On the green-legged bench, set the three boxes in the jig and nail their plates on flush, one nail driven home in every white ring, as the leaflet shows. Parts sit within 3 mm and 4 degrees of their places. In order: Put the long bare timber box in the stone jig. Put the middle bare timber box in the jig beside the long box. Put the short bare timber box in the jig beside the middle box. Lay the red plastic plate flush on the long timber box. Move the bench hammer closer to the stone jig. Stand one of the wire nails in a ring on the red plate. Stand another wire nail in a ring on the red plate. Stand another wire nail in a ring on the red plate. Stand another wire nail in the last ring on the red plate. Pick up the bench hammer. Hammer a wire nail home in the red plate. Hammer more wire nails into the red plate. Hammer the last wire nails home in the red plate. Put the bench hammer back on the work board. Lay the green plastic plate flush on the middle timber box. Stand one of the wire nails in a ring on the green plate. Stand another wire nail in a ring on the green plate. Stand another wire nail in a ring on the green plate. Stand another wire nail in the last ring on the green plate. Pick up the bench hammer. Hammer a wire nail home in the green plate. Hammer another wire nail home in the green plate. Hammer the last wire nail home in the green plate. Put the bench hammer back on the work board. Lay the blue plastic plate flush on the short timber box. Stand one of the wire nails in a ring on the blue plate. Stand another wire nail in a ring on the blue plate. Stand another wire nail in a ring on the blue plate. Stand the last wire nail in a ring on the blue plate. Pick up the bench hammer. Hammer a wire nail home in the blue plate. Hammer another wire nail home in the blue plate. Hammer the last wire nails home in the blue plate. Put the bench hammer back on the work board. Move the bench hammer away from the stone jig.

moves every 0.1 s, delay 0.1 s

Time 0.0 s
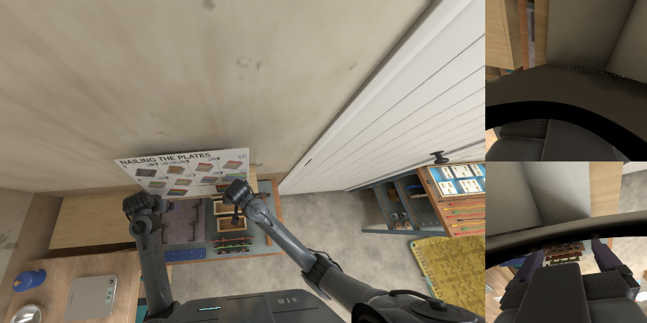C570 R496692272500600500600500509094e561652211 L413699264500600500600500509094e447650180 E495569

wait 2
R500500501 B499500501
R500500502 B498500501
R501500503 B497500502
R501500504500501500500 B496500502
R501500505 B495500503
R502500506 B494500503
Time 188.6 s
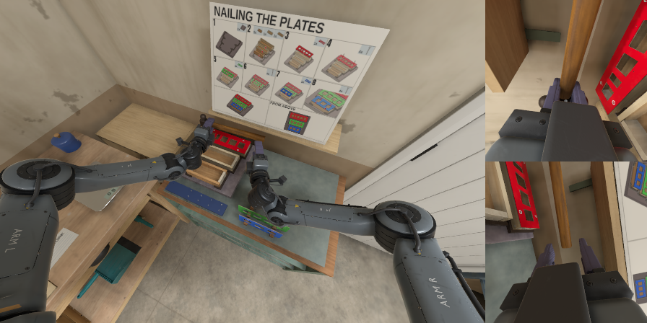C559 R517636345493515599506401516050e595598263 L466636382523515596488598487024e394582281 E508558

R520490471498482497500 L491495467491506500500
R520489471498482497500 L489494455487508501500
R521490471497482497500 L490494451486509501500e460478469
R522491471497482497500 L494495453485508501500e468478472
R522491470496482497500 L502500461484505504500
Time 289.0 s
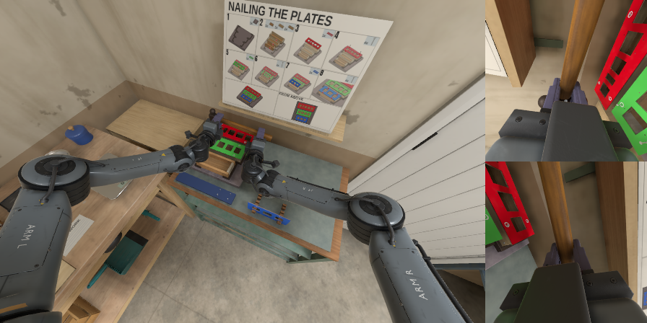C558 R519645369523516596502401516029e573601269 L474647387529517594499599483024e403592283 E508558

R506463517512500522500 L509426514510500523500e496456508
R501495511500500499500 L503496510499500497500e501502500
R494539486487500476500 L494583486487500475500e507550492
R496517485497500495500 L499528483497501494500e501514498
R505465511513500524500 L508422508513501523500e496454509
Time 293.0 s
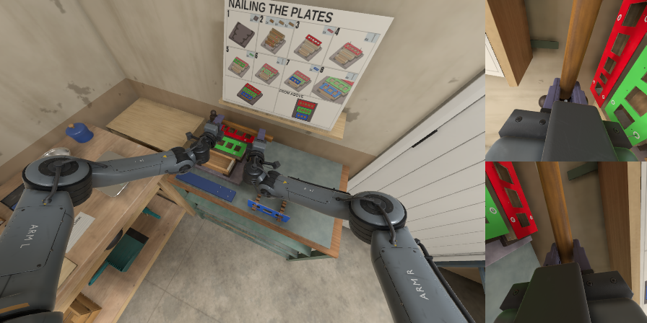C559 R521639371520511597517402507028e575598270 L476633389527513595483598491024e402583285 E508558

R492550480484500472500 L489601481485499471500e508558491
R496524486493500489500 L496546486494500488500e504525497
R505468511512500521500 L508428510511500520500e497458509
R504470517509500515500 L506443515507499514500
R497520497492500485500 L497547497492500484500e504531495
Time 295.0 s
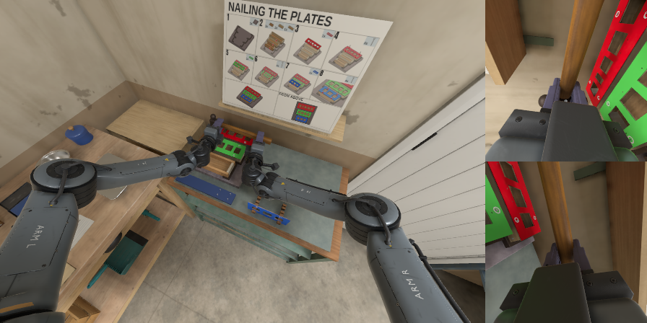C558 R519649369522517596500401517029e572601269 L474650387528516595501599483025e404594283 E508558

R509468511507500513500 L506447509506500514500e494469506
R507476515504500507500 L505462515e496483502
R501494505501500502500 Le500497501
L497502496
L499500498
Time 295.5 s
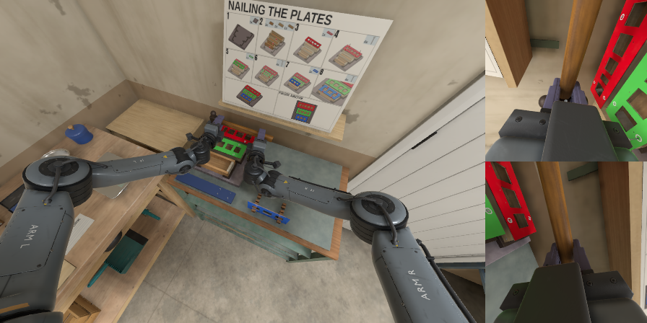C559 R521640371520513597513401510028e575598270 L476636388527515595487598488024e402585285 E508558

hold
L500496504
hold
hold
hold
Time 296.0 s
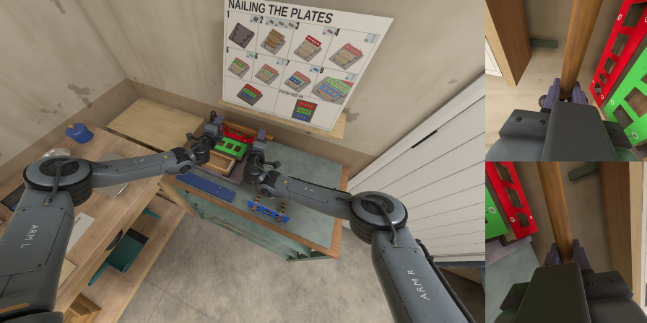C559 R521641371520513597513401510028e575598270 L476637388527515595487598488024e402585285 E508558

R501493506504500508500 L501478506505500506500
R500493508506500511500 L501473507506500509500
R495520495496500492500 L495535495496499491500e504520498
R491547480485500474500 L489597482486499473500e508555491
R496518489495500493500 L497533489495500491500e502519498
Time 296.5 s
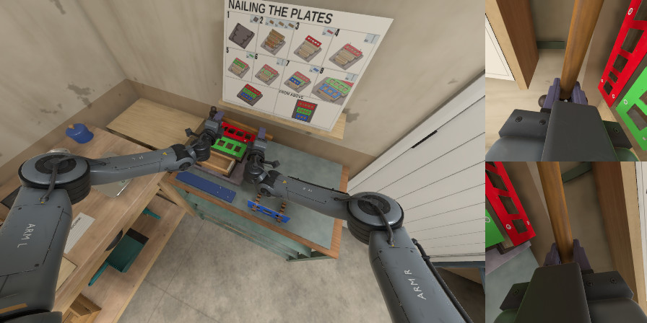C559 R520646370521514597507401513029e573601269 L475644388527515595493599486024e404593283 E508558

R505466513512500521500 L507427511511500521500e495459508
R503480513505500509500 L503463511505500509500e498479504
R496528492489500481500 L494564492489500480500e505539493
R497526485492500488500 L496551485492500488500e502528495
R505475504510500518500 L506442502509500517500e496466507
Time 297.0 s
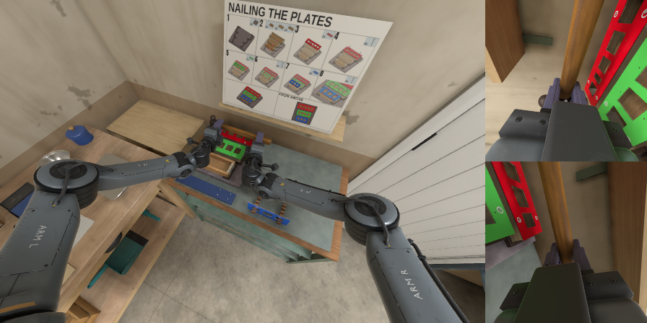C559 R519650368522517596501401517029e572601269 L474650386528515595501599484025e404593283 E508558

R505472515508500513500 L504449512506500513500e495470505
R497518500492500485500 L496545500492500483500e504530494
R496531484 L493567485
R504492490502500505500 L502485490502500504500
R509467510507500513500 L506447508506499513500e494468505
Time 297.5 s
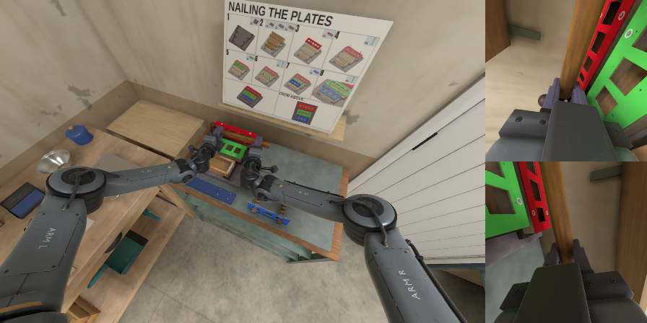C559 R519649368521516596504401516028e574600270 L474650385528516595497599484024e403590285 E508558

R507475516506501508500 L505459516505500507500
L500490506501500501500
hold
R501501497500500500500
hold
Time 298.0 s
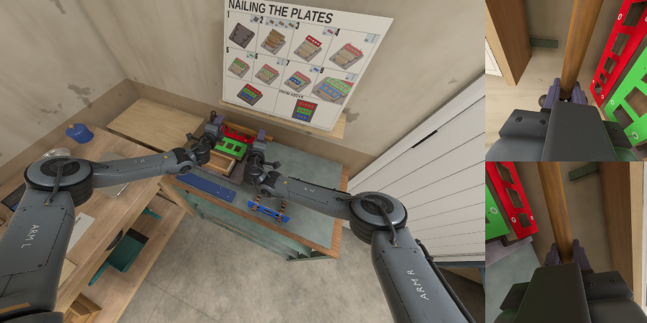C559 R521641370520513597513401510028e576598270 L476637388526515595487599488024e403585285 E508558

hold
hold
hold
R501500500
hold
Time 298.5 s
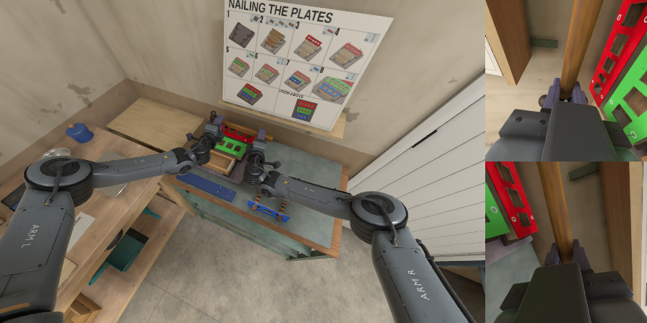C559 R521641371520513597513401510028e576598270 L476637388526515595488599488024e402585285 E508558

R499499499500499500500 L497498497500498499500
R497500495500496500500 L493499489500496499500
R494500491500493500500 L489499481500493499500
R492500489500491500500 L485499474500490499500
R492500490500492500500 L486499476501491499500
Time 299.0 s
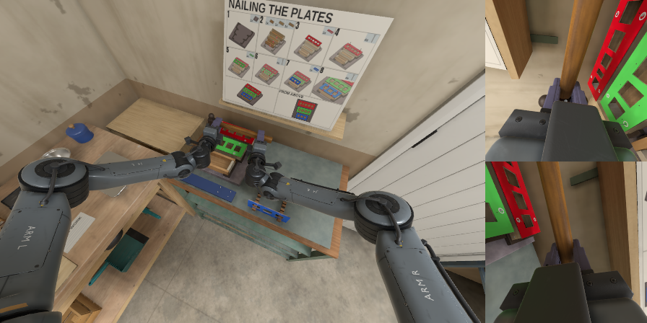C559 R519641369514513598512401511028e578597270 L473637383520515597488599488024e400585284 E508558

R495500493500494500500 L490500483501494499500
R497500497 L494499492500496499500
R500500500500499501500
R501500501
L499499501
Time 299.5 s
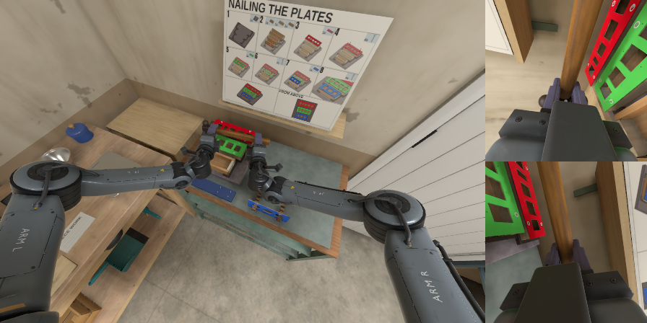C559 R516641365504513599511401512028e582595270 L469637375510515598490599486024e397585282 E508558

hold
hold
R501498501501500501500 L499495502501500500500e501495502
R501487505503500506500 L500476505503500505500e499486503
R500482507503500508500 L500468506503500507500e496484502
R497510495496500491500 L497527495496500490500e500516498
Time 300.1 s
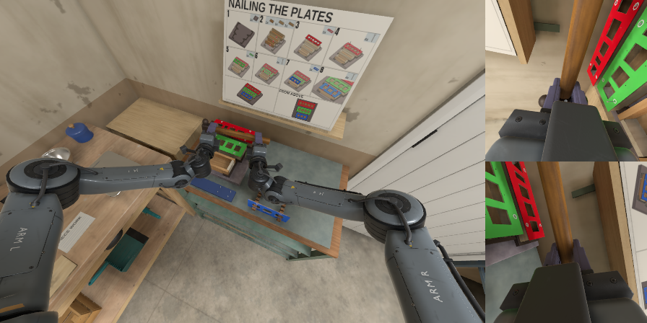C559 R516637366503510599517402510028e582594270 L469630376510513599484598489024e396580283 E508558

R496538483491501476500 L494580484491500475500e506545495
R498509494499501498500 L500513494499500497500e502507500
R502467515509500524500 L505426514509500523500e497460507
R501488511502500505500 L503479509502500504500e500489502
R497536488491500475500 L496579487491500475500e507546494
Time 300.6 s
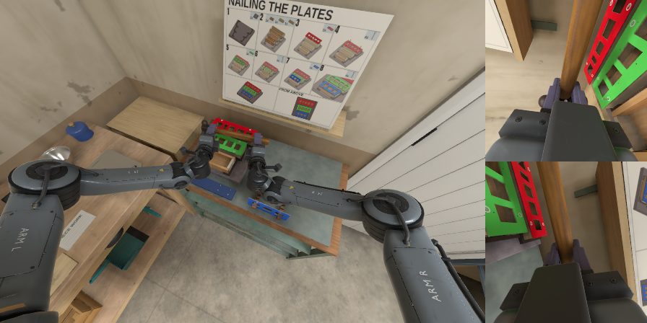C559 R516637367504510599518402509029e581595270 L469629376510512599484598490025e397583283 E508558

R497524485495500489500 L498545484496500488500e505524498
R502471509508500523500 L505431507508500522500e496461507
R503471517506500516500 L505443515505500515500
R498520497495500484500 L499547498495500483500e505530496
R496538480492500479500 L496577481492500478500
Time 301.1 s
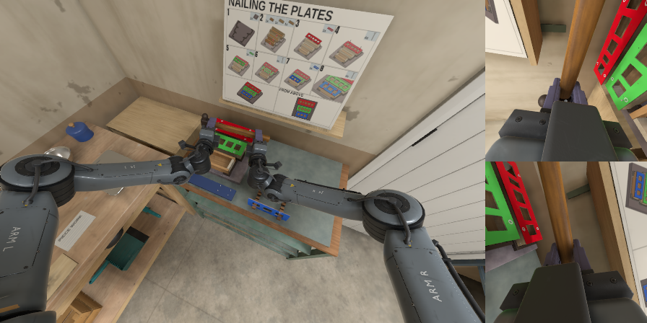C558 R516639367504512599512401511029e580596269 L469634376510514599489599487025e398588281 E508558

R500494495503500509500 L503478494503501508500e499485503
R503463519508499523500 L506425515507500524500e494456506
R501496510500500499500 L502498509499500497500e500503500
R497540484490500474500 L496585485490500473500e507550493
R498516485497500494500 L499527484498500494500e503513499
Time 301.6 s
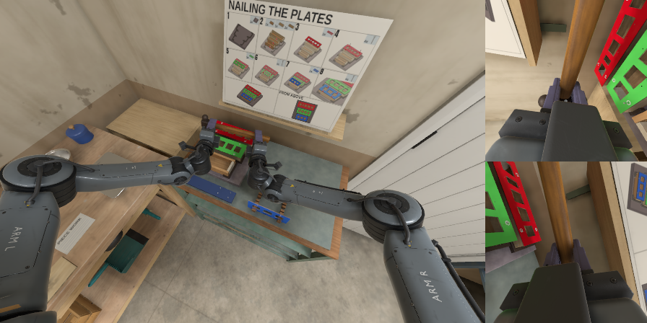C558 R515644365505514599504401514029e579597268 L468643375511516598497599484025e398592280 E508558

R502464512509500526500 L505421510509501525500e494455508
R502477516505500511500 L504458515504500510500e496479502
R497529493493500478500 L497567493492500477500e507542495
R497534481493500483500 L497565481494500482500e507535496
R501482501505500517500 L504453499506501516500e496472504
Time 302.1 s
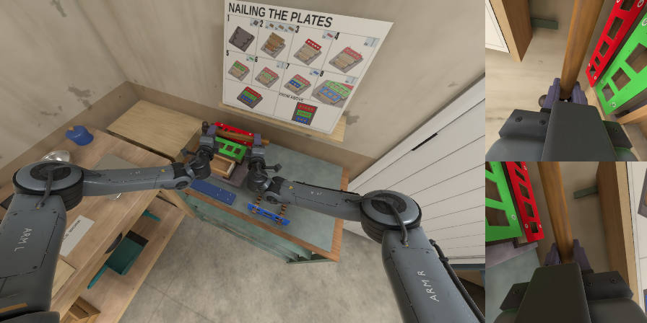C558 R515645365505515599501401515029e579596268 L468645375511516598500599484025e398590281 E508558

R503465519507500520500 L505432515506500520500e493461505
R500506505498500491500 L500520505497500490500e502515498
R497540482491500476500 L496582483491500475500e508547494
R499506489500500502500 L501503489500501501500e501499502
R503462516509500526500 L505422513508501526500e493453507
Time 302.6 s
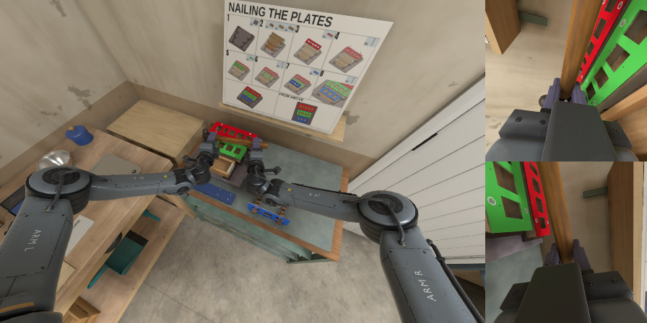C559 R515648363506517598498401517029e579597269 L468649373512516598504599483025e399592281 E508558

R502486513502500505500 L503476512503500503500e500491503
R498536488491500475500 L496579488491500474500e507548493
R498525483495500488500 L498546482495500488500e503524496
R502471508508500523500 L504430506508500522500e495460507
R503471517506500516500 L503443515505500516500e494469505
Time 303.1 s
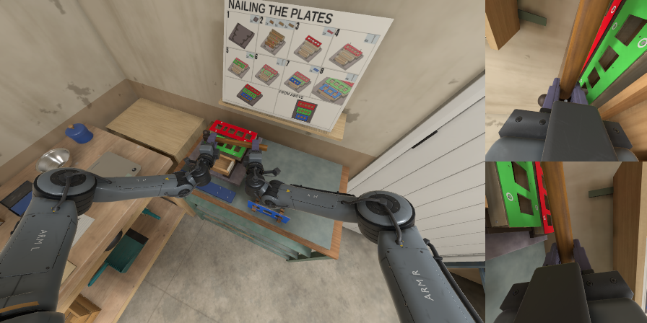C559 R515646363505515599506401514028e580596271 L468645373511516598494599485024e398584284 E508558

R499519498495500484500 L498545499495500482500e504530495
R497538481492500478500 L495575482493500478500e508542495
R500494495503500509500 L502478494503500509500e499485503
R503463518508500524500 L505426514506500524500e492457507
R501495509500500499500 L502495508500500497500e499502499
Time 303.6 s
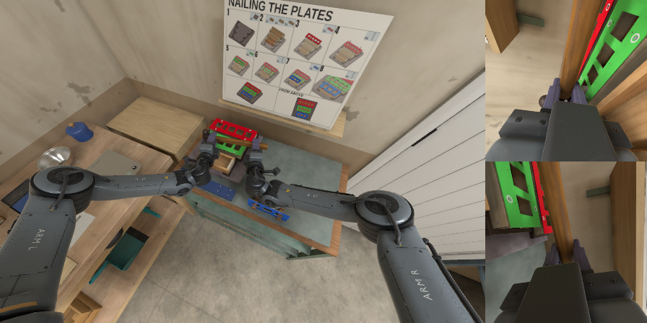C559 R515646363504514599508401514029e579596271 L468643373511515598492599486025e399587284 E508558

R498539484491500474500 L495584485491500473500e508549493
R500521481495500488500 L498543481496500487500e504522497
R505476503504500513500 L503456502504500512500e494474503
R506470515504500513500 L503450513505500514500e494473503
L502473511e498489502
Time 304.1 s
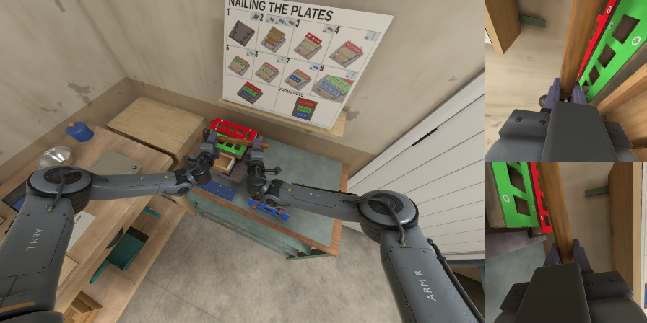C559 R515644363504515599506401514028e580595271 L469643373511516598495599485024e398587283 E508558

R502499500 Le500498501
hold
L499497501
hold
hold
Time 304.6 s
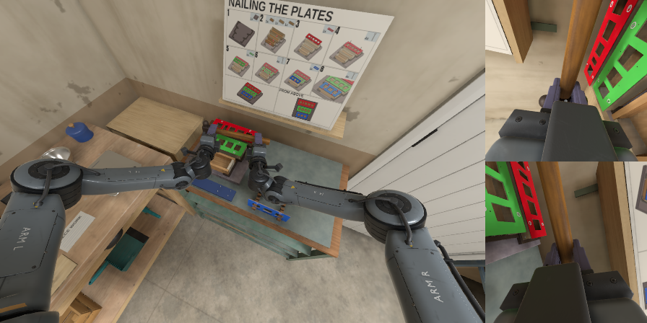C559 R516641365504513599511401513028e582595270 L469637374511514598490599487024e398584283 E508558

hold
hold
hold
R500491507504500510500 L500473507504500508500
R499489509506500514500 L501463508505500513500
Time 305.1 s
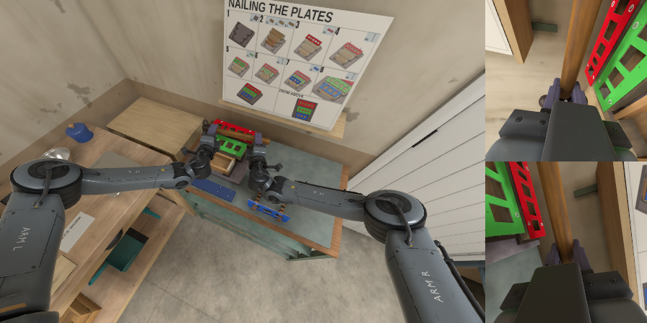C559 R516640365503513599512402512028e581595270 L469636375511514598488598487024e397582283 E508558

R497517495498501493500 L497527496498500492500e503515498
R496549478489501470500 L493600480490500469500e510555493
R498522486496500488500 L498544486496500487500e506524499
R503466513509500523500 L506427512508500522500e495458507
R502471517506500516500 L503443516505499515500
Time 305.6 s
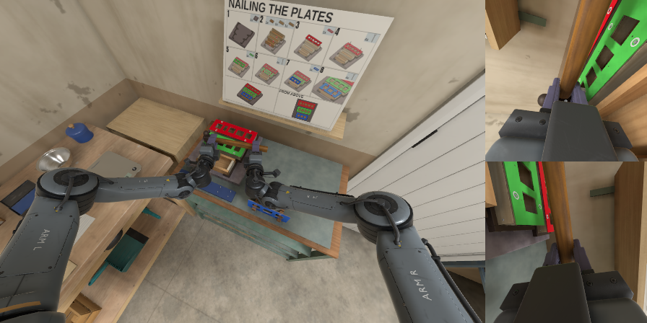C559 R515649362505515599502401515028e578597270 L468649372512515598499599485024e400591283 E508558

R497520496494500484500 L496547496494500482500
R497537480492500479500 L495576480492500478500e506543494
R501492496503500510500e501497501 L503476495503500509500e500483504
R504463519508500523500 L506426515507500524500e494456507
R501496509500500498500 L502497508500500496500e500502499
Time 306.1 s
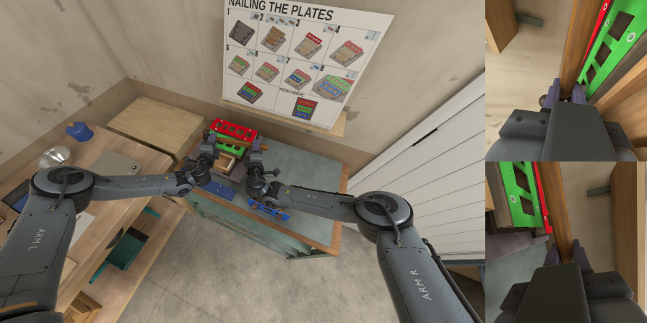C559 R515646363504514599509401513029e579596271 L468644373511515598491599486025e399587284 E508558

R497539484491500475500 L495583484492500473500e509549493
R498514486498500495500 L499524485499500494500e503511499
R503466512508500524500 L505426510508500525500e493457506
R502483512502500508500 L502470512502500507500e496484502
R498530491492500478500 L495568492491500477500e504541492
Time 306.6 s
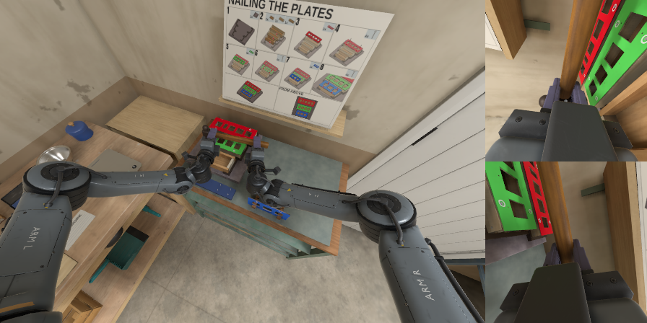C559 R515643365503511599516402511029e580596271 L469637374510512599485598489024e399584284 E508558

R498524485496500489500 L497543485495500489500e502522496
R503473506508501522500 L504435504507500520500e495460507
R503478513504500511500 L502457511503500511500
R499522497494500481500 L497553497494500479500
R499527484493500482500 L496559485494500481500e505535495
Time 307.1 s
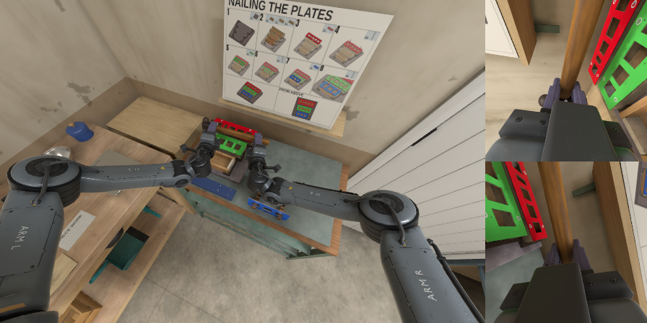C558 R515644365504513599509401512029e579597269 L469641375511515598492599486025e399592281 E508558

R504486494502500507500 L502473494503500507500e497481503
R507467512505500513500 L504448509503499515500e492466503
R505478515 L503463515
R502495504501501502500
L499500497500500500500
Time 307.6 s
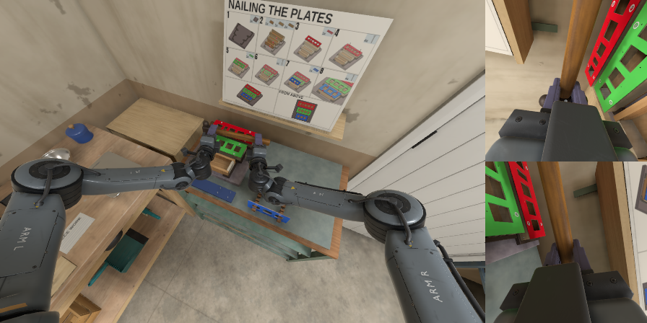C559 R516640365503512599511401512028e582595269 L469636375511514598490599487024e398585282 E508558

hold
L499496503
hold
hold
hold
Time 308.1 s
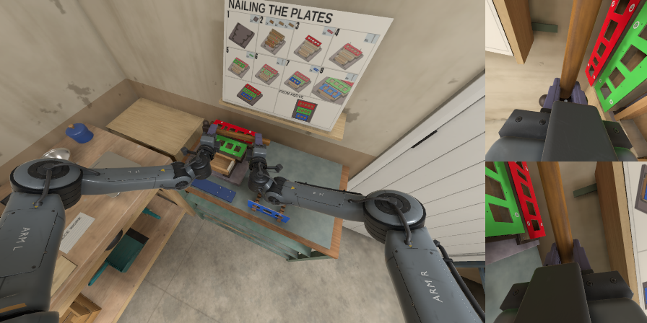C559 R516641365504512599511401512028e582595269 L469637375511514598489599487024e398584283 E508558

hold
R500493507503500508500 L500478506504499507500
R499493509504500511500 L500472507505499510500
R496520495497500492500 L496534495497500490500e504519499
R495547480490500472500 L493595481490500471500e508553492
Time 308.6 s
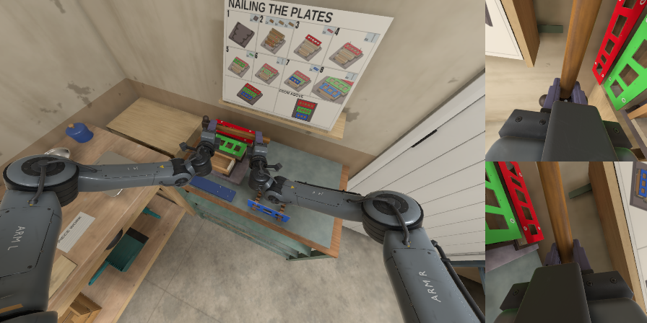C559 R516639367502509600520402509028e581596269 L470630376509512599480598490024e398581284 E508558

R498516489497500491500 L498532489497500491500e504517499
R503466514508500523500 L505428512508500522500e494459506
R502481513503500510500 L502463511504500510500e497482504
R498528491493500479500 L496564491492500478500e506540494
R498525485495500487500 L497549485494500486500e503525496
